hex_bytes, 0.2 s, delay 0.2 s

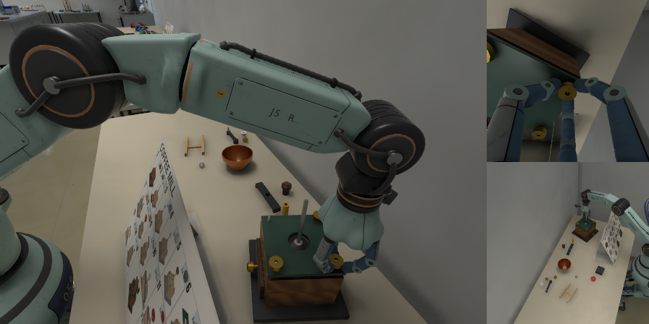R 163 401 262, 0 100 -1, 1 -1 -100, 19, tips 0 -18 146, 15 9 146, -14 8 146. Base. Camera 1303, 0 57 82, 100 1 0

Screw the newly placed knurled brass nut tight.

8008008007F9805D48F888007F180681680980D7EA80480D800800800
